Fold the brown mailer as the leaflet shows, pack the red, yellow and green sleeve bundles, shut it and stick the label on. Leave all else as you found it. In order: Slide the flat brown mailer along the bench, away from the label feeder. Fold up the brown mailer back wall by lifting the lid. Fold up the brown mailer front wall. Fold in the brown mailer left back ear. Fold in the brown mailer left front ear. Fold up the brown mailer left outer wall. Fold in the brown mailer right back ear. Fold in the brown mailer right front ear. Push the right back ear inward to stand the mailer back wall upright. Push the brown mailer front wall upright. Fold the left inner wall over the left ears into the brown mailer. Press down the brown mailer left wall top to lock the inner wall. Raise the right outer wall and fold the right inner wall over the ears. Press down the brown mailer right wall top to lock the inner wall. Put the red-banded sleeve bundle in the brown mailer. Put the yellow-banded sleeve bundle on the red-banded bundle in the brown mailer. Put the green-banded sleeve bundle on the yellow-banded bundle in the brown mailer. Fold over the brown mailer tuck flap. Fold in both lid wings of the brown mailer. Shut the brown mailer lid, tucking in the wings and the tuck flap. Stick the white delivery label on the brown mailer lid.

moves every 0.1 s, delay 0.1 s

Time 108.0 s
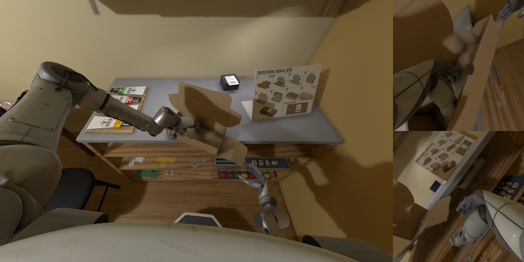C553 R564679318426515566567516572065t512510634i525591635m506591635r489592631e585632188 L489662369497599511409502458079t511496634i526400635m506402635r488401631e403558334 E505553

hold
Re511497502
hold
Re512497502
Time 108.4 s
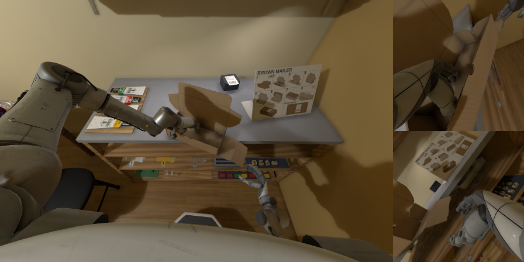C553 R564680318426515566567516572065t512510634i525591635m506591635r489592631e588632189 L489663369497599511409502458079t511496634i526400635m506402635r488401631e403558334 E505553

hold
Re518495505
R499500500500499500500e527492509
R499499501e536489515
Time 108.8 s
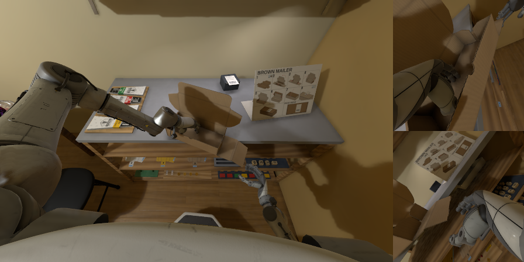C553 R564679318426514566567516572065t512510634i525591635m506591635r489592631e593630190 L489662369497599511409502458079t511496634i526400635m506402635r488401631e403558334 E505553

R491500503500500500500e526493516
R480499506e509500514
R473499507500501499500e500505513
R473497508500502499500e499506514
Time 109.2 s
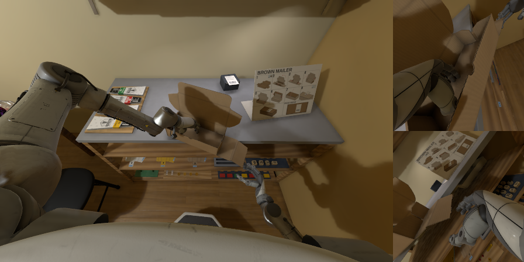C553 R559679320426514566567515572065t512510634i525591635m506591635r489592631e602628195 L489662369497599511409502458079t511497634i526401635m506402635r488401631e402558334 E505553

R479490506501502499500e502503510
R487480504503503497500e501500502
R493473502504504496500e500499496
R496469501505505495500
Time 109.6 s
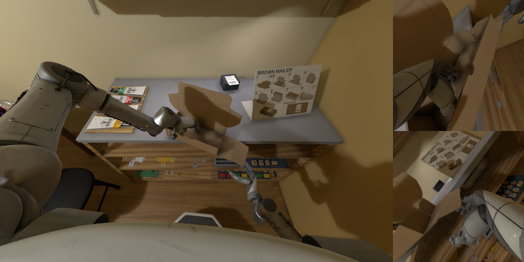C553 R551675322429515569571512570065t512510634i525591635m506591635r489592631e602629199 L489662369497599511409502458079t511496634i526401635m506402635r488401631e402558334 E505553

R495471502507506493500
R493475504508507491500
R491479506509508489500
R490482507510508487500
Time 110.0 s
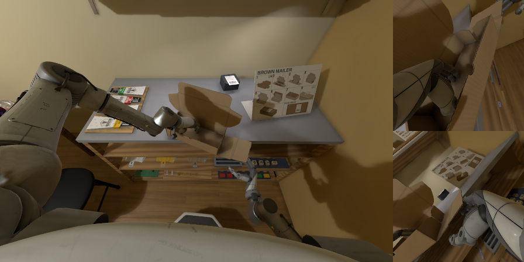C553 R549663324437515577577498563065t512510634i525591635m506591635r489592631e599630196 L489662369497599511409502458079t511496634i526401635m506402635r488401631e402558334 E505553

R489485507510509486500
R489486508510508486500
R491489508510507486500
R493492507510506486500
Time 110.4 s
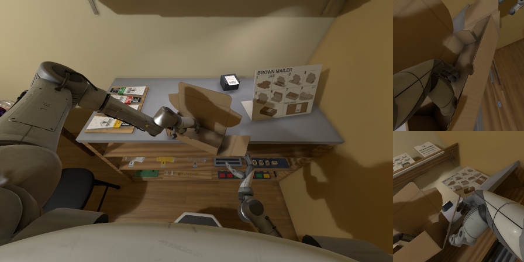C553 R546656327451516586581473552065t512510634i524591635m506591635r489592631e587635196 L489662369497599511409502458079t511496634i526400635m506402635r488401631e403558334 E505553

R493495506509505485500
R493495507508504485500
R494496507508503484500
R495497506509503483500
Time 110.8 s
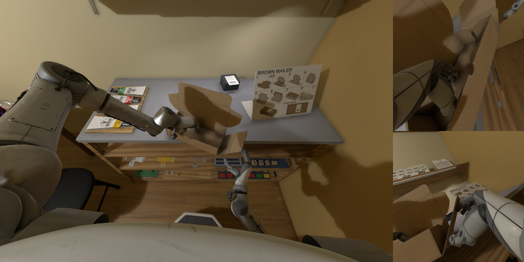C553 R543653330461514591576449540065t512510634i524591635m506591635r489592631e581638200 L489662369497599511409502458079t511496634i526400635m506402635r488401631e403558334 E505553

R496497507509503483500i501501500
R496497507509502483500
R496496507508502483500
R496495507508501483500
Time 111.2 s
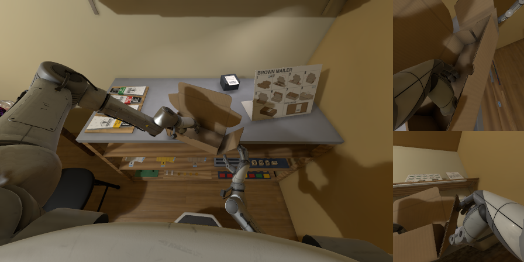C553 R542652333468511594561427529065t512510634i525591635m506591635r489592631e582640206 L489662369497599511409502458079t511496634i526400635m506402635r488401631e403558334 E505553

R496494507508500482500
R497495507507499482500i501501501e515499517
R497494507506498482500
R497493508506497482500
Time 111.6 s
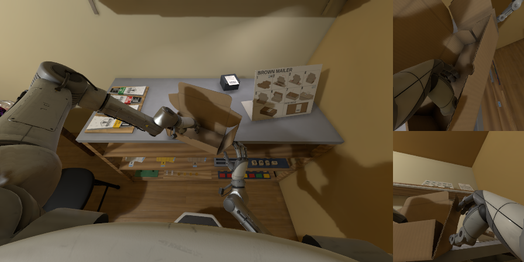C553 R540650336471509595540410520065t512510634i525591635m506591635r489592631e586640213 L489662369497599511409502458079t511496634i526400635m506402635r488401631e403558334 E505553

R497494507506497482500i500501500
R496495507506496482500
R496496506505496483500i500501499
R496496506504496484500
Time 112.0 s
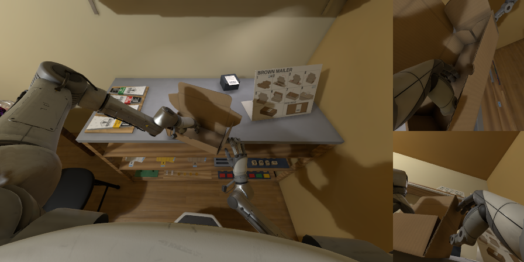C553 R539647339470508595513402513065t512510634i525591636m506591635r489592631e593639219 L489662369497599511409502458079t511496634i526400635m506402635r488401631e403558334 E505553

R495497506503496484500
R493497507501496484500
R491497507497495484500
R488498507494494484500
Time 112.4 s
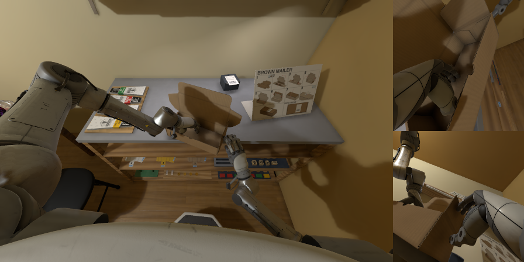C553 R536646342467512593488401509065t512510634i525592635m506591635r489592631e598636223 L489662369497599511409502458079t511496634i526401635m506402635r488401631e402558334 E505553

R488499507491494485500i500499500
R489499506490494486500
R492500505489494487500
R493500504489495487500
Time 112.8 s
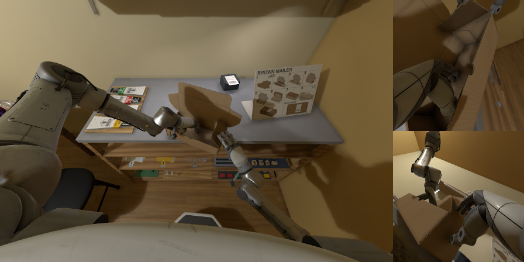C553 R532646345464531588465408518065t512510634i525591635m506591635r489592631e601635223 L489662369497599511409502458079t511496634i526401635m506402635r488401631e402558334 E505553

R493500504489495487500
R493501504488494487500
R494502504488494487500i501499501
R495502503488495487500t500501500m500499500r500499500
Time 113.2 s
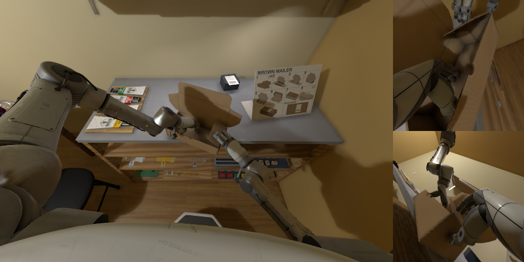C553 R529647347465552578447420529065t512510634i525592635m506591635r489592631e599636223 L489662369497599511409502458079t511496634i526400635m506402635r488401631e402558334 E505553

R496503503488495486500t501504500i500499500m500496500r500495500e490505512
R496504503489496486500t501505500i500501500m500495500e491504516
R496504503489497487500t501505500m500495500r500495500e494503519
R497505502489497487500t501504500m500495500r500496500e496502521
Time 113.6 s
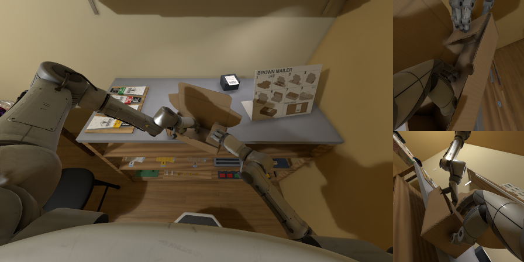C553 R528649347472570565430438537061t512513634i524592635m506588635r489588631e596638228 L489662369497599511409502458079t511496634i526400635m506402635r488401631e403558334 E505553

R498505502490497487500t500502500i500499500m500499500r500498500e497501521
R498506501491498488500t500506500i500496500m500499500e498500521
R499506501492499488500t500505500
R500506501492499488500t500504500
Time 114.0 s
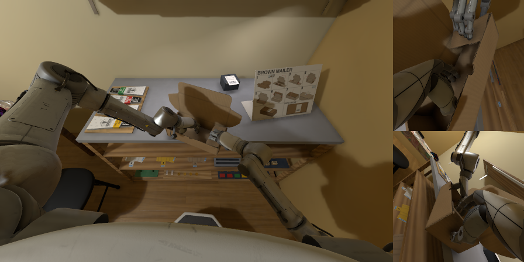C553 R527652347484583553419458542056t513517634i525592636m506586635r489585631e594638237 L489662369497599511409502458079t511496634i526400635m506402635r488401631e403558334 E505553

R500506501493499488500t500505500i500495500m500496500r500497500
R500507501493499489500t500505499r500496500
R500507500493499489500t500505499i500495500m500496500r500496500
R500507500494499489500t500505499i500496500m500496500r500496500
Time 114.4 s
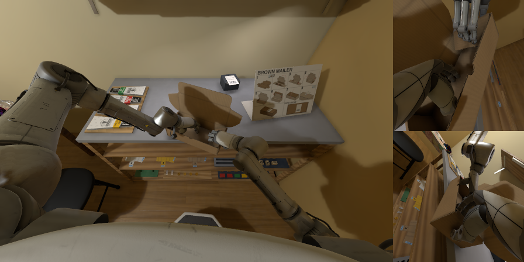C553 R528655347498590543413477544047t514522634i524587636m506583635r489583631e594638245 L489662369497599511409502458079t511496634i526400635m506402635r488401631e403558334 E505553

R501506500495499490500t500504500i500496500m500496500r500497500
R502505500495498492500t500503500r500497500
R503504500496497495500t500504500i500496500m500496500r500497500
R504503500497496498500t500506499i500495499m500496499r500497500
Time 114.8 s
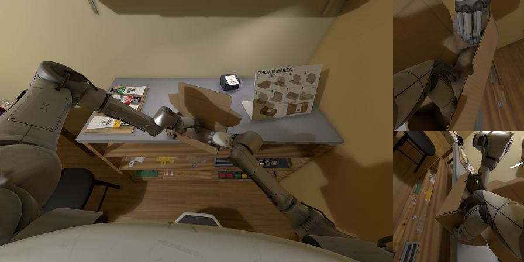C553 R529657347511593536410494543039t515526634i524583636m506579635r489578631e594636252 L489662369497599511409502458079t511496634i526400635m506402635r488401631e403558334 E505553

R505502501498496500500t500504499r500497500
R505501501498495502500t500503500m500496500r500497500
R506500501498495503500t499501500
R507499501499495504500t499502500i500497500
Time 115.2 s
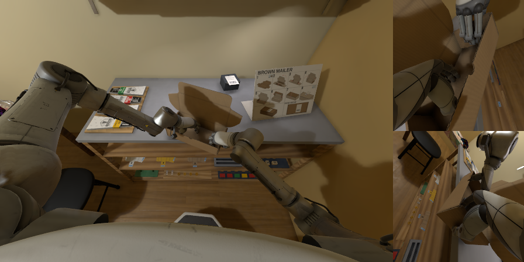C553 R530658347509594533407496538031t516531633i524580635m506576635r489575631e598634255 L489662369497599511409502458079t511496634i526400635m506402635r488401631e403557334 E505553

R506499501499495505500t500504499i500496500m500496499r500498500
R506499501499495506500t500505499i500495500m500495499
R505498501499495508500t500506499i500494499m500495499r500498500
R504498500500497509500t500506499i500494499m500495499r500498500
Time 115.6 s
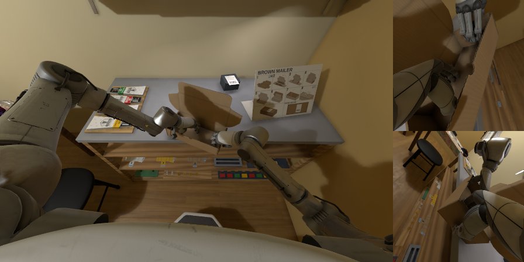C553 R532658347501595532405490531025t516535632i525578635m506574635r489572631e604631256 L489662369497599511409502458079t511496634i526400635m506402635r488401631e403557334 E505553

Rt500506499i500494499m500495499r500498500
Rt500506498i499494499m500494499r500498500
Rt500506498i499493499m500494499r500497500
R500500500t499506498i499493498m500494498 L500500500500500500500
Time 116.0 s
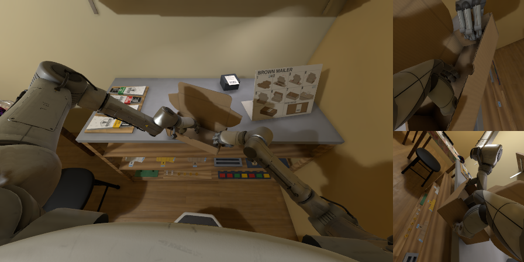C553 R533658347492595532406483528015t517541631i525574635m506571635r489570631e606629254 L489662369497599511409502458079t511496634i526400635m506402635r488401631e402557334 E505553

Rt499507498i500493498m500494498r500498500
Rt500508497i500493498m500494498r500498500
Rt500509497
Rt500511496i499492498m500494498
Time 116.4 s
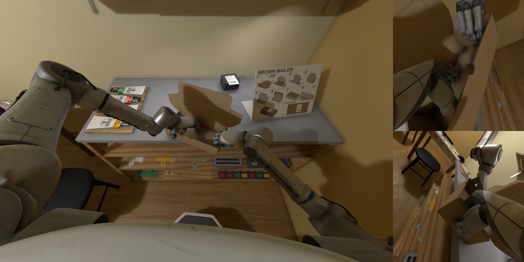C553 R533658347492595532406483528011t518543631i525571634m506568635r489567631e606629253 L489662368497599511409502458078t511496634i525401635m506402635r488401631e402557333 E505553

Rt500512496
Rt500513495i499491498m500494498
R500498498500499501500t500514495i499491498m500493498r500499500
R501498498500498504500t500515494i499490497r500498500
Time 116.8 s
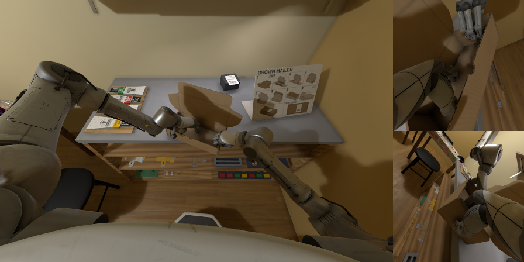C553 R533658347492595532406483528009t518544631i524570634m506568635r489567631e606629253 L489662368497599511409502458078t511496634i524401635m506402635r488401631e402557333 E505553

R502498499500498507500t501516494i499489497m500492497
R502498499500498509500t501516494m499491497r500496499
R501498499500498508500t501518492i499487496m499490496r500495498
R500498499500498504500t501519491i498486495
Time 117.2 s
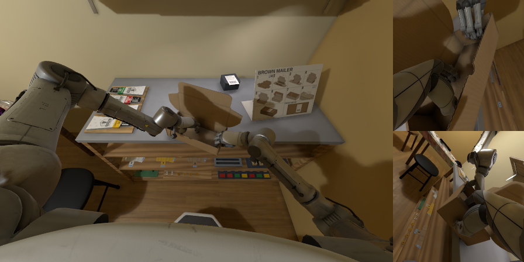C553 R533658346483594531407475525007t518545631i525569635m507567635r489566632e609628252 L489662368497599511409502458078t511496634i525401635m506402635r488401631e402557333 E505553

R499499499500499499500t501521491i498485495m500489496
R499499499501499496500t501522490
Rt501522490i499485495
Rt501523488i499484494m499489495
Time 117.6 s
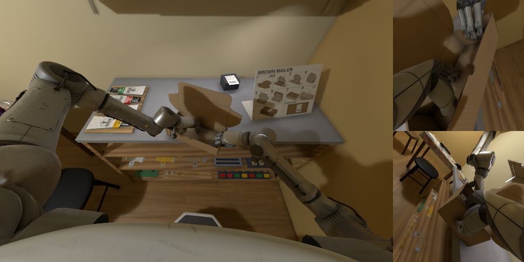C553 R533658346482593531406475523006t518545631i524568635m507566636r489565631e610627253 L489662368497599511409502458078t511496634i524401635m506402635r488401631e402557333 E505553

Rt502524488r500496499
Rt502526487i498482494m499488495
Rt502526487
Rt502527487r500496498 L500497500500502500500
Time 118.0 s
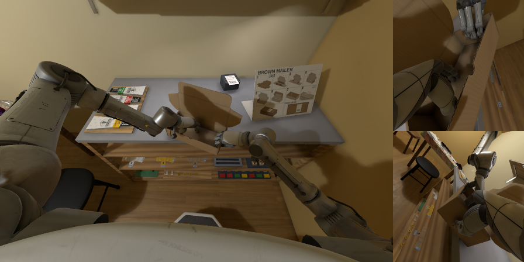C553 R533658347483593531406475523005t518546631i525568635m506565636r489564631e610627253 L489662368497599511409502458078t511496634i524401635m506402635r488401631e402557333 E505553

Rt502527486 L501491502500505500500
Rt501522489i498485494r500496499 L501486504500508501500
Rt500516493i498489496m500491496r500498499 L501485504500509501500t500501500m500499500
Rt500516493 L502487503500508500500
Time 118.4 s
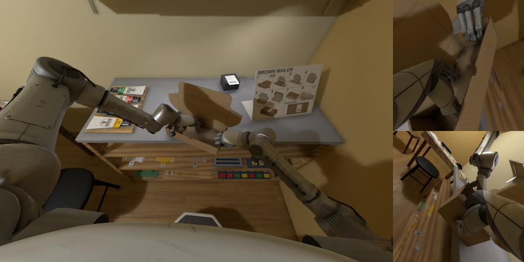C553 R533658346483593531406475523003t518546631i525567635m506565636r489564631e610627253 L489659369498599511407502464078t511496634i524401635m506402635r488401631e403554334 E505553

Rt500516493r500497499 L501491502500507500500
R500499500500500500500t500516493r500498499 L500495501500507500500
R501499501500499500500t500517493 L499496501500507500500
R502500505500497500500t500517493 L499497500500507500500
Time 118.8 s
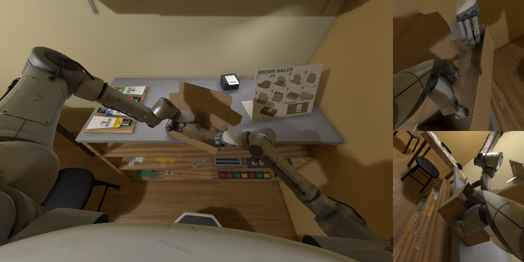C553 R533658347483593531406475523004t518546631i524567635m506565636r489564631e610627253 L490655371499599512403502475079t511496634i524401635m506401635r488401631e404549335 E505553

R502500508500495500500t500517493r500498500 L499497500500506500500
R504499512500494500500t499517493r500499500 L500497501500507500500
R504499515500492501500t499517492 L500496501500507500500
R504499517500490501500t499517492r500498499 L499496501500507500500
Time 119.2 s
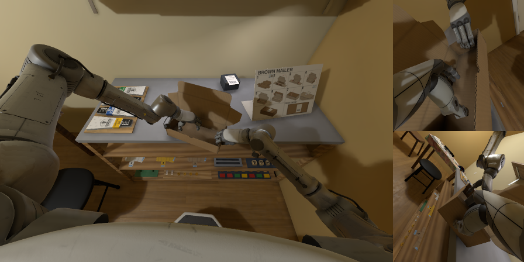C553 R534658350481594530404476517004t518546632i524567635m506565636r489564631e612624259 L490654371500599512401502485079t511496634i524401635m506401635r488401631e405548335 E505553

R505499519500490500500t499517493 L499497500500507500500
R505499520500490500500t500520490i499486495m500490495 L500497500500507500500
R504499521500489500500t500523488i499484494m500489495 L499497500500506500500
R502499520500489500500t501526486i498482493m500488494r500497499 L499498500500504500500
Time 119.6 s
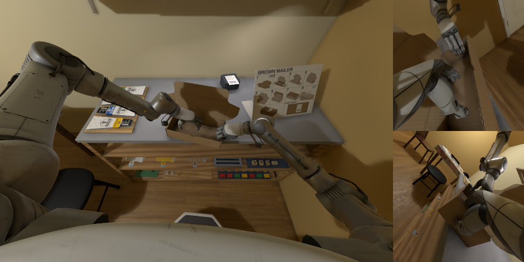C553 R536658358477594527403475503004t518546631i524567635m506564636r489563631e613617270 L490653372501599512400502496079t511496634i524401635m506401635r488401631e406547335 E505553

R502498519500490500500t501526486
R501498517500492501500t501526487m499487494
R500499514500493501500t500526487i498482493
R500499510501495500500t500526487
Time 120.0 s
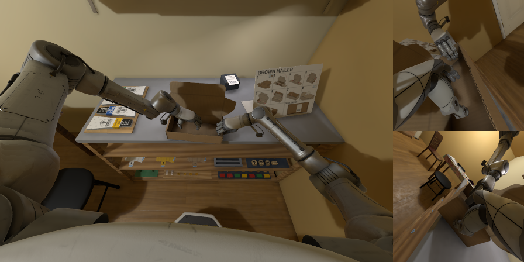C553 R537658367473594523404475488003t518547631i524567635m507564635r489563631e610612282 L490653372502599512400502500079t511496634i524401635m506401635r488401631e407546335 E505553

R500498506500497500500t500526486
Rt500526486
R500499500t500522489i498484494m499488494r500498500
R500499499t498516493i499488496m499490496r500499500
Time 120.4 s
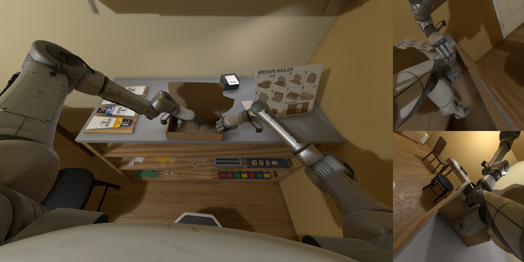C553 R537658370472594521405475483003t518547631i524567635m507564635r489563631e607610286 L490653372502599512400502500079t511496634i524401635m506401635r488401631e407546335 E505553

Rt498516493
Rt499520491i499486495m500489495r500497499 L500499499
Rt498517493i499488496m500490495r500498500
Rt498517492
R500498498t498517492 L499498498
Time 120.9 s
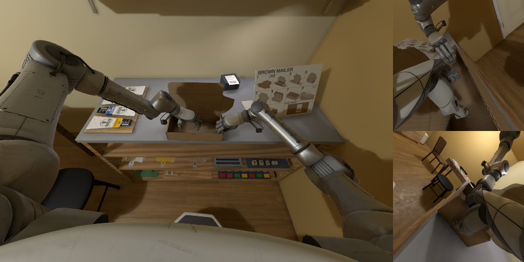C553 R537658370472594521405475483004t518546632i525567635m507564636r489563632e607611286 L490653372502599512400502500079t511496634i524401635m506401635r488401631e407546335 E505553

Rt498517492r500497499
Rt498517492
Rt498517492
Rt498517492
Rt498517492 L500496499t500499500i500502500m500502500r500502500
Rt498517492 L500484499t501495500i500505500m500505500r500505500
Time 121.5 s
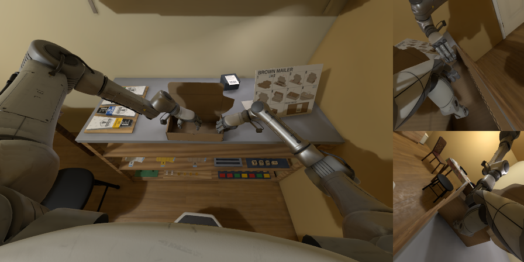C553 R537658370472594521405475483004t518546631i525567635m506564636r489563632e607611286 L489653372502599512400502500079t511496634i524401635m506401635r488401631e406546335 E505553

Rt498517492 L501471499t501492500r500509500
Rt498517492 L505467500500500499500t501496500i501505500m500505500r500505500
Rt498517492 L511472502500500497500t501496500i501505500m500505500r500505500
Rt498517493 L524483507500499494500t500501500i500501500m500501500
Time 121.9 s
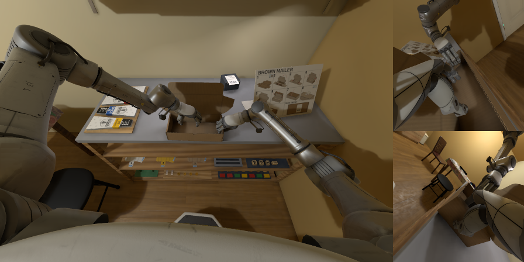C553 R537658370472594521405475483004t518546631i525567635m506564635r489563632e608611286 L490643372502599512400502500068t512490634i525407635m506406635r488408631e406538335 E505553

Rt498517493 L538493510500499491500t500490500i499505500m500503500
Rt498517493 L546500513500499489500t500499500i500502500
Rt498518492 L549502513500499488500t500496500i500503500
Rt498518492 L544504510500499490500t500502500i501500500
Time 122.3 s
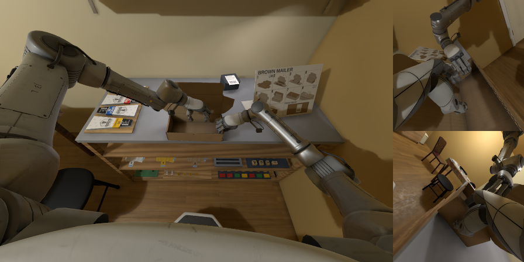C553 R537658370472594521405475483004t518545631i525566635m506564635r489563632e607610286 L505639376514598512401514498058t513485634i524412635m506410636r488410631e411544337 E505553

Rt498518492 L538505506500498492500
Rt498518492 L531506502
Rt497518492 L523507500
Rt497518492 L513504499501500499500i499500500
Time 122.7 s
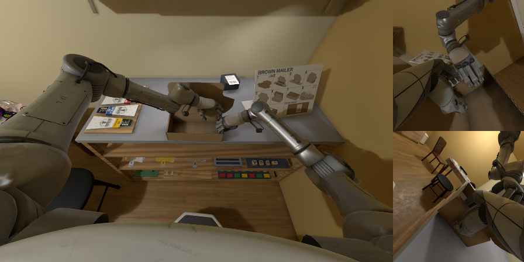C553 R537658370472594521405475483004t518545631i525566635m506564635r489563632e607610286 L522641379524596511403524496059t512487634i525412635m506411636r488410631e419556338 E505553

Rt497518492
Rt497518492 L499500498
Rt497518492
Rt497518492
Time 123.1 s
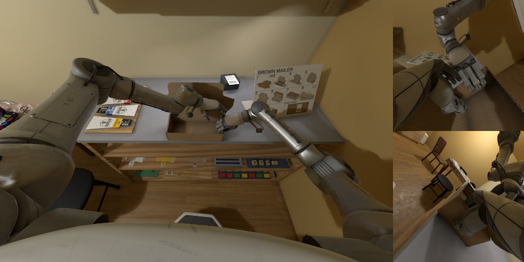C553 R537658370472594521405475483004t518545631i525566635m506564635r489563632e607611286 L526642379525596512403525497059t512487634i524412635m506411636r488410631e422558339 E505553

Rt497518492
Rt497518492 L500503499
Rt497517492 L501510500500499500500
Rt497517492 L500512500
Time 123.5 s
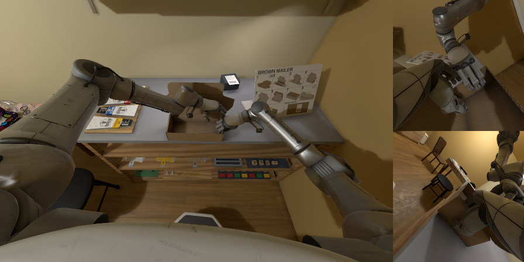C553 R537658370472594521405475483004t518545631i525566635m506564635r489563632e607611286 L526644380525596512403525496059t512487634i524412635m506411636r488410631e422559339 E505553

Rt497518492 L499511499
Rt497517493 L498509499i501500500
Rt497517493 L497510499m500503500
Rt497518492 L497513499
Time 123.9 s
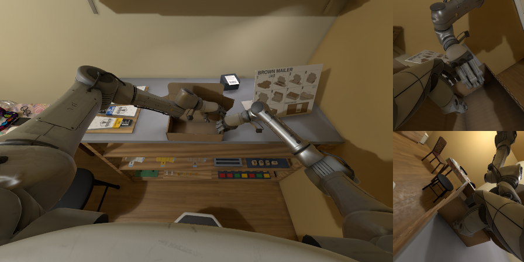C553 R537658370472594521405475483004t518545631i525566635m506564635r489563632e607611287 L526646380526596512404527496061t512487634i525410635m506408635r488410631e422563339 E505553

Rt497518492 L497515499m501505500
Rt497518492 L496518499i500503501
Rt497517493i498490497 L496519499i500506501m501509501
Rt498508497i499495498m500496498r500499500 L495518498i500510501m500511501
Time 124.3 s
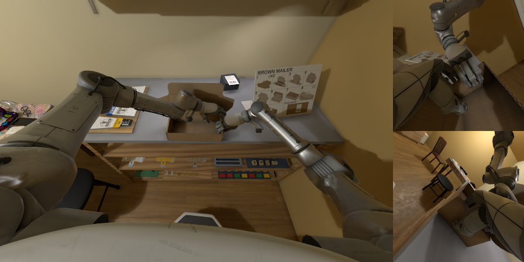C553 R537658370472594521405475483004t518545631i525566635m506564635r489563632e607611287 L526648381528595512404529496066t512487634i525404635m507405634r488410631e421566338 E505553

Rt500499500i501500500m500500499r500501500 Li500512501m500512501
Ri501501500m500501500 Li500514501m500514501
Rm500501500r500501500 Li500516500m500516501
Rt500500499i500501500m500501500r500501500 Li499517500m500517501
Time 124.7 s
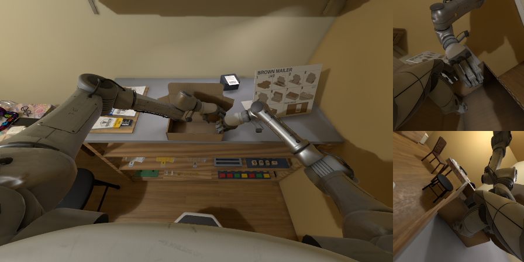C553 R537658371472593521405475483008t517543632i526568635m507565636r489564632e607611288 L526648381529595513405530496067t512487634i525404635m507404635r488410631e420568338 E505553

Rt500499500i500501500m500501500r500502500 Li499518499m500518500
Rt499496500i499504500m500504500r500504500 Li499518499m500519500
Ri499504499m500504499 Li499519499m500519500
Rt500498500m500504499 Li499519499m500520499
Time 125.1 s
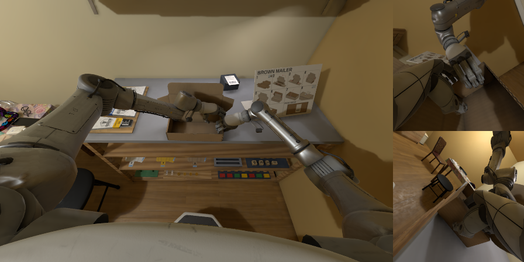C553 R537658371471593521405475483015t517540632i525572635m507569636r489567632e607611288 L526648381530595513405530496064t512487634i525407635m507407635r488410631e420568338 E505553

Ri500501499 L494518499i499520499m500520499
Lm500521499
Rm500498500 Li499520499
Ri500499500 Li499520499m500521499
